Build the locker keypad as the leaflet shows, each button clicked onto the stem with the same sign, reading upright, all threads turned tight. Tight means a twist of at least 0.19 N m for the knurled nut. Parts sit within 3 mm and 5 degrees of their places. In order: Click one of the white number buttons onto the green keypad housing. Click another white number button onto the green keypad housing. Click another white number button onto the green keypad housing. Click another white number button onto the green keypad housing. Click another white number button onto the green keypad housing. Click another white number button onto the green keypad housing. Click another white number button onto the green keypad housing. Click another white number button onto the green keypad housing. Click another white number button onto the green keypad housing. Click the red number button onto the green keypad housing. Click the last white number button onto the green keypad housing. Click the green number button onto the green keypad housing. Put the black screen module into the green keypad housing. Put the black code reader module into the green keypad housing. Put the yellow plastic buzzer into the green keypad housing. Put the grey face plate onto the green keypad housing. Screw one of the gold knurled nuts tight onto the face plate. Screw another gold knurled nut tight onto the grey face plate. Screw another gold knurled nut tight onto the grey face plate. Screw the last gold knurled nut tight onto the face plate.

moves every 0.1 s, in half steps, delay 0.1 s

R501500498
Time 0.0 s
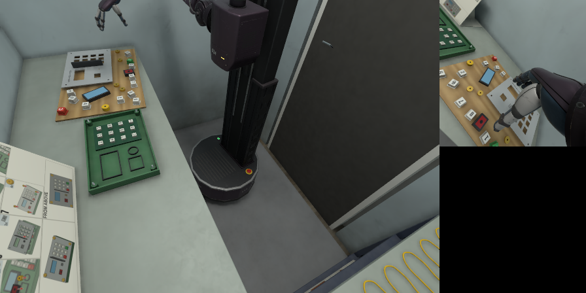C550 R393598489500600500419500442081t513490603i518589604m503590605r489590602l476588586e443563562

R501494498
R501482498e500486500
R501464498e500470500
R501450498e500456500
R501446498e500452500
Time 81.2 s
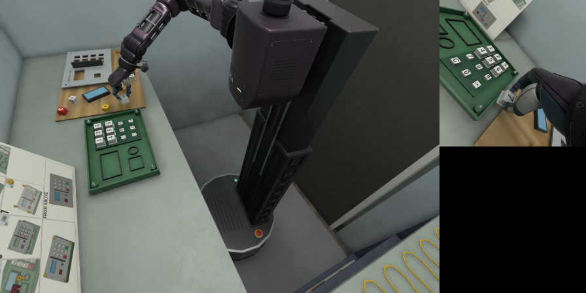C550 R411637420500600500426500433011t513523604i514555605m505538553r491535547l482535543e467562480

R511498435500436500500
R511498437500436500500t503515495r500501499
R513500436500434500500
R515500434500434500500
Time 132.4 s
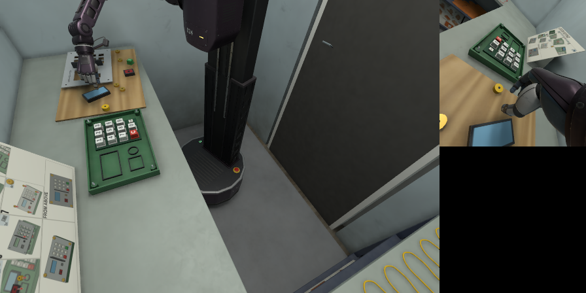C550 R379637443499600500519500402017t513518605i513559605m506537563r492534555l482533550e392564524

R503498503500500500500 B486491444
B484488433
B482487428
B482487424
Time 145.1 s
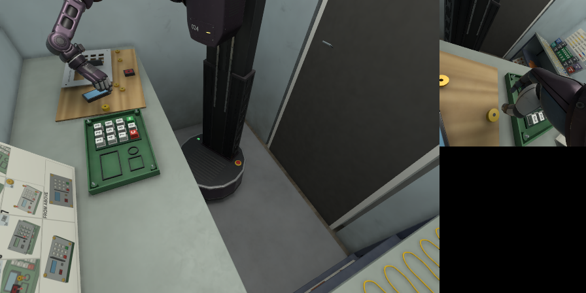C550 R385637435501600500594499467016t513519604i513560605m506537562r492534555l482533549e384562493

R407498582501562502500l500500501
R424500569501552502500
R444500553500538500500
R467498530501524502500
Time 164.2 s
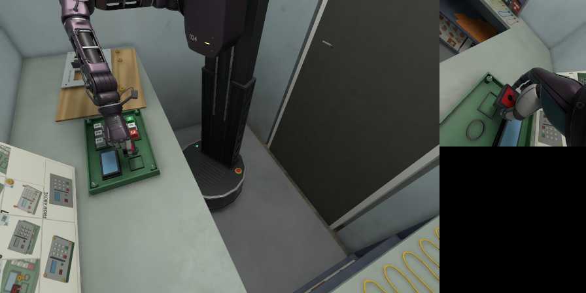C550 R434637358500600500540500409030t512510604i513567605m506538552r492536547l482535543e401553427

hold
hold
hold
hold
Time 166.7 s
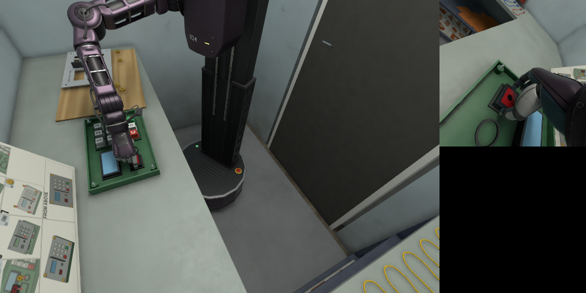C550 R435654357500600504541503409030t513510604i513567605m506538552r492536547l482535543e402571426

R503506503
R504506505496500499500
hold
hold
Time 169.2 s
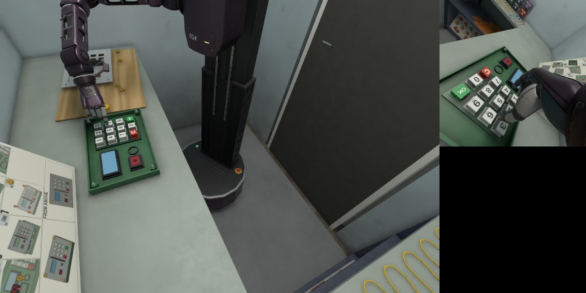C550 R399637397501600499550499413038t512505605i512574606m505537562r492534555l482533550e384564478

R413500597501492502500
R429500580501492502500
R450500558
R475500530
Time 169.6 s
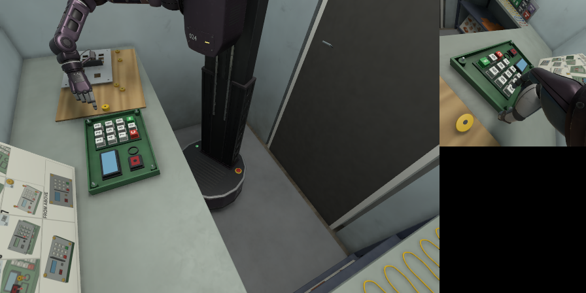C550 R383637415500600499555499416038t512505605i512574606m505537562r492534555l482533550e385566491

R492498508
hold
hold
R502500499
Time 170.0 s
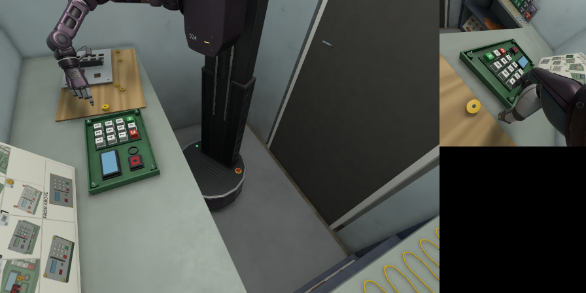C550 R381637417500600500555500416038t512505605i512574606m505537562r492534555l482533550e386566492

R502500499500498500500
Re499496498 B499500500
B491498500
B478495501
B468492501
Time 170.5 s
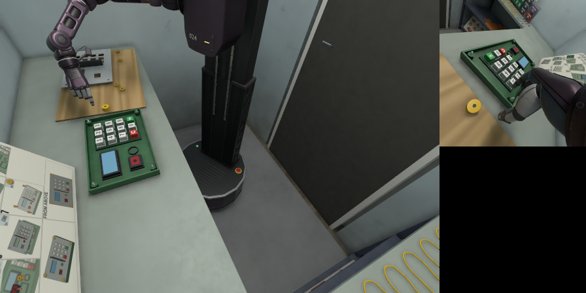C550 R381637418500600500555500417038t512505605i512574606m505537562r492534555l482533550e387565495

B470493500
B482496500
hold
hold
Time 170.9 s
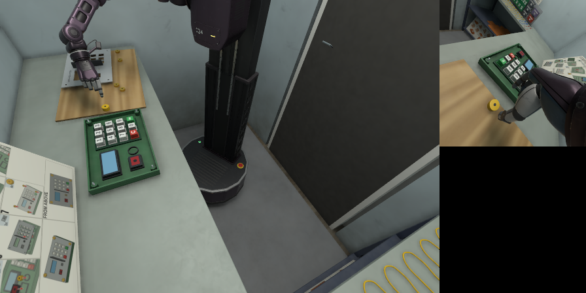C550 R386636431499600499556499417038t512505605i512574606m505537562r492534555l482533550e390565503

hold
hold
hold
hold
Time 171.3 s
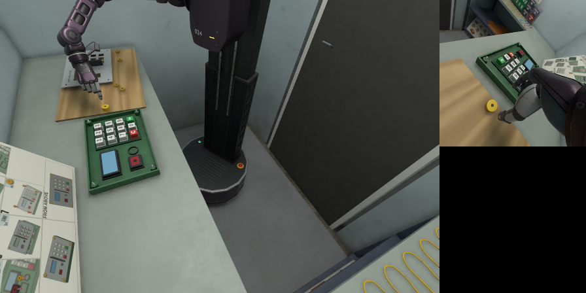C550 R385637428500600499556500417038t512505605i512574606m505537562r492534555l482533550e390565502

hold
hold
R502520499t500504500i500497500
R502540499
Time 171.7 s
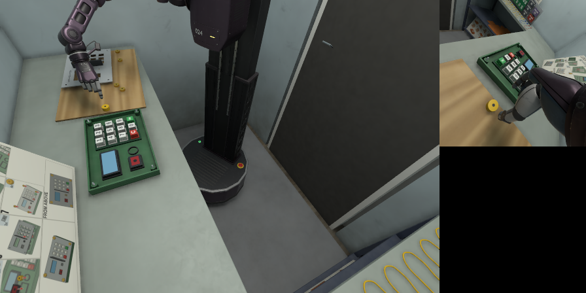C550 R385637428500600499556500417038t512505605i512574606m505537562r492534555l482533550e390565502

R502562499t500504500i500497500
R501570498t500504500i500496500
R502566499
R502554501t500504500i500496500
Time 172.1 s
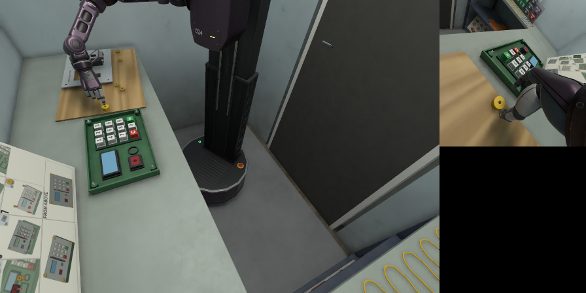C550 R385649428500600500556500417030t513510605i512569606m505537562r492534555l482533550e390571498

R502536501i500497500
R502520501t501509499i501492499m500500498r500500498l500500499
R502508499t500502500i500497500m501500500r499500500l500500501
R502502499502500499500t500499500i500501500m500500501r500500501
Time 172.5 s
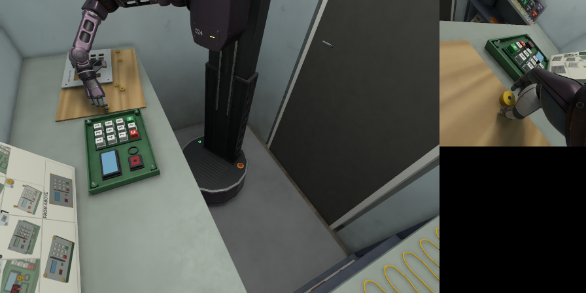C550 R385656428500600500556500417021t513516604i513563605m505537561r492534554l482533549e390574496

Rr500500501l500500501
hold
hold
Rt500506500i500495500
Rt500506500
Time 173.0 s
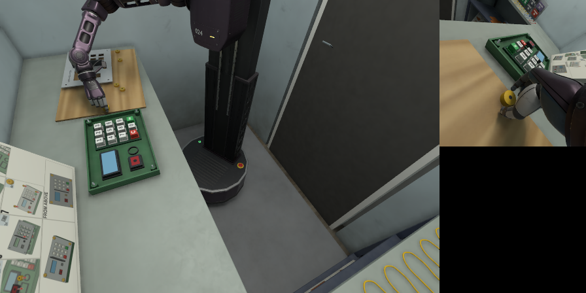C550 R385656428500600500556500417025t513513604i513565605m505536563r492534556l482533550e390574496

Ri500495500
Rt500505500i500494500
Rt500504500i500494500
Rt500504500i500494500
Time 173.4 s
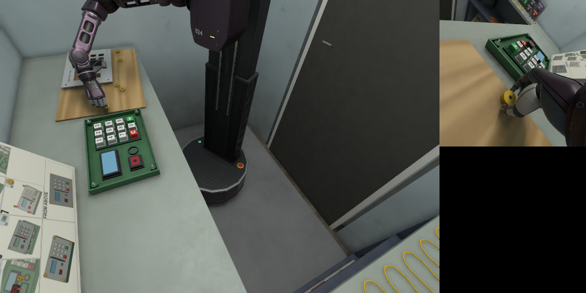C550 R385656428500600500556500417016t513519605i513559606m505536563r492534555l482533550e390574496

Rt500503499i500495499m500500499l500500499
Rt500508498i501491498m500500498r500500498l500500498
Rt501512497i502488496m500500497l501500498
Rm500500497r500500497l501500498
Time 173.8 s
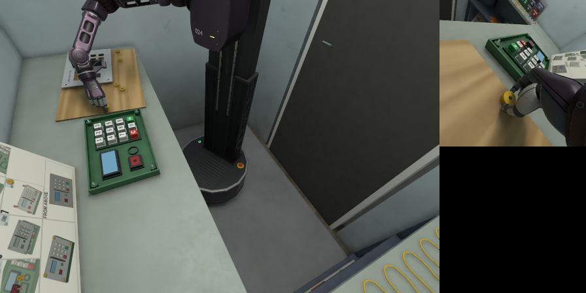C550 R385656428500600500556500417014t513520604i513557606m505537561r492534554l482533549e390574496

R504482499t501514497i501487497m500500497l501500498
R504454499i501488497m500500497r500500498
R509422489498496501500r500500498l500500498e497462518
R524402473498492501500m500500497r500500498l500500498e493452506
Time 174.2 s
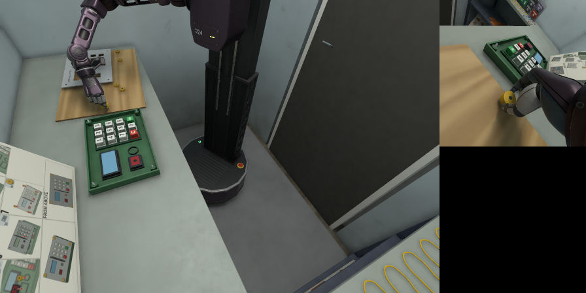C550 R385649428500600500556500417014t513520605i512557606m505537557r492534552l483533547e390570498

R547414443500484500500e492466473
R568448415502474499500m500500498r500500498l500501498e492484436
R585482393502466499500m500500498r500500498
R589498386500464500500
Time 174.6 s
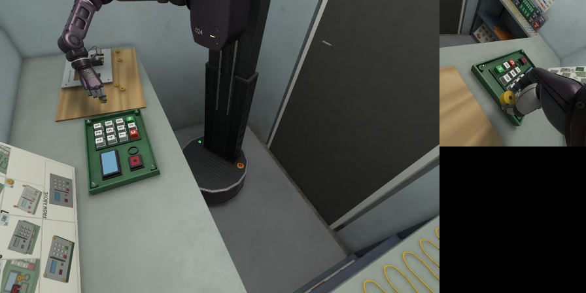C550 R396637414500600500568500427014t513520605i512557606m505537555r492534549l482533544e388566488

R591498386498464501500
R592498389498466501500m500501499r500501499l500501499e522512371
R592498389498466501500e534512370
R589498388500466500500e549514370
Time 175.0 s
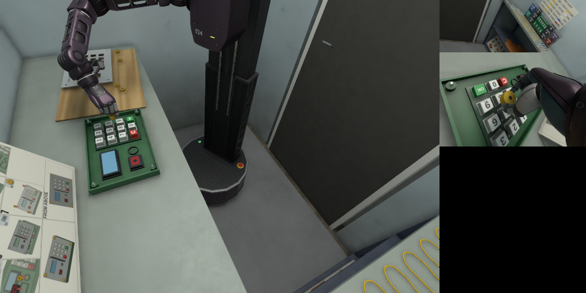C550 R413637391500600500583500445014t513520605i512557606m505537553r492534548l482534543e392568463

R586512393500466500500e563528375
R579536403498470501500r499501499e574540384
R558556432498478501500
R532566466
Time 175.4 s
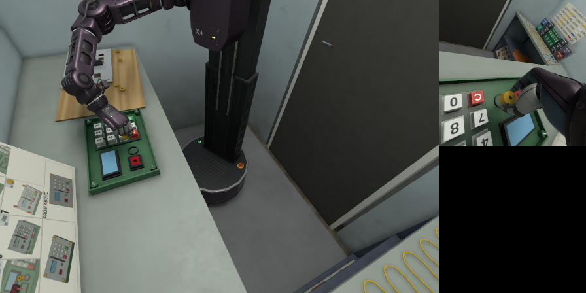C550 R428643373500600500593500463014t513520605i512557606m505538553r491535547l482535543e405576440

R510558493
R501540502
R500518500
R502508499
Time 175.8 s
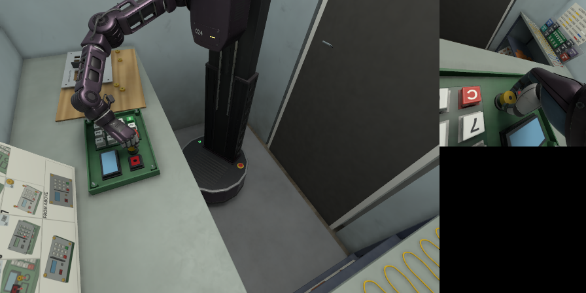C550 R429652372500600500593500464014t513520605i512557606m505538553r491535547l482535543e409582438

hold
hold
hold
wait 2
R502500501504500507500
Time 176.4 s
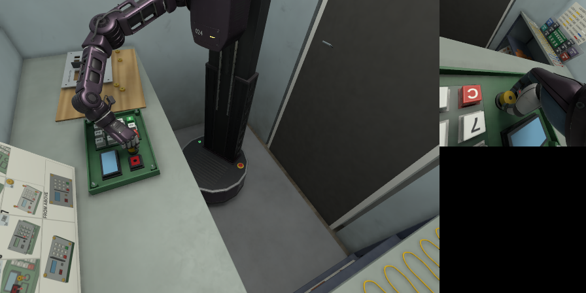C550 R429652371500600500593500464014t513520605i512557606m505538553r491535547l482535543e410582438

R503504503507500510500
R505508503507500510500
R504510501504500507500
R503506495
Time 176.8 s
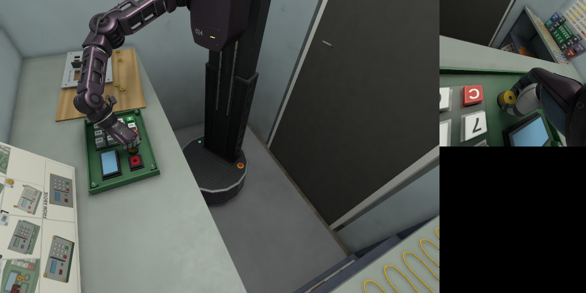C550 R429653372494600504593507464014t513520605i512557606m505538553r491535547l482535543e411581436

R504504493499500498500
R503502495498500492500
R500504500495500489500
R499506502495500491500
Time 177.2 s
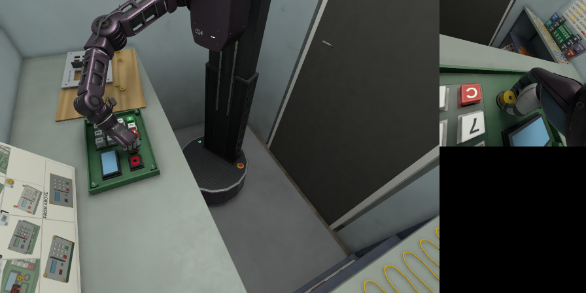C550 R429654371498600502593503464014t513520605i512557605m505538553r491535547l482535543e412583436

R499506504
R501504504
hold
hold
